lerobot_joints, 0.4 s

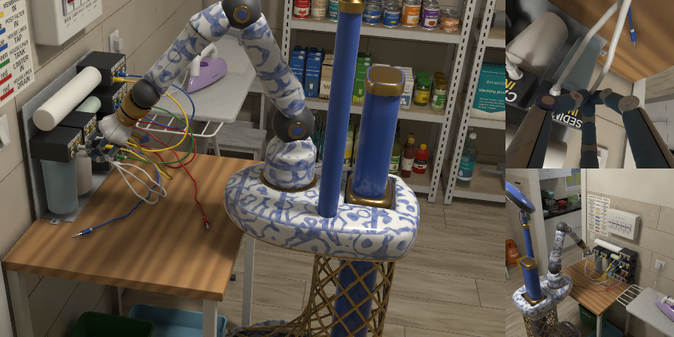R joints -20 20 -6 120 112 -7 170, 586 96 222, 62 1 -79, -1 100 0, 0, tips 0 -8 145, 5 4 144, -5 1 143. Torso joints 582. Base. Camera -91 1597 1075, 14 -87 -48, -98 -18 4
{"j1.pos": -19.7, "j2.pos": 20.1, "j3.pos": -6.4, "j4.pos": 120.5, "j5.pos": 111.5, "j6.pos": -6.8, "j7.pos": 169.8, "grip.pos": 0, "thumb_x.pos": 0.0, "thumb_y.pos": -8.4, "thumb_z.pos": 144.6, "index_x.pos": 4.9, "index_y.pos": 4.2, "index_z.pos": 143.8, "middle_x.pos": -5.1, "middle_y.pos": 1.2, "middle_z.pos": 143.1, "t1.pos": 582.0, "forward.pos": 0.0, "left.pos": 0.0, "turn_left.pos": 0.0}

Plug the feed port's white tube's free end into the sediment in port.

{"j1.pos": -15.6, "j2.pos": 22.3, "j3.pos": -2.5, "j4.pos": 116.2, "j5.pos": 120.8, "j6.pos": -8.2, "j7.pos": 159.3, "grip.pos": 15, "thumb_x.pos": 0.0, "thumb_y.pos": 11.8, "thumb_z.pos": 130.6, "index_x.pos": -19.7, "index_y.pos": -11.6, "index_z.pos": 122.0, "middle_x.pos": 17.5, "middle_y.pos": -10.5, "middle_z.pos": 123.5, "t1.pos": 581.9, "forward.pos": -0.2, "left.pos": 0.0, "turn_left.pos": 0.0}
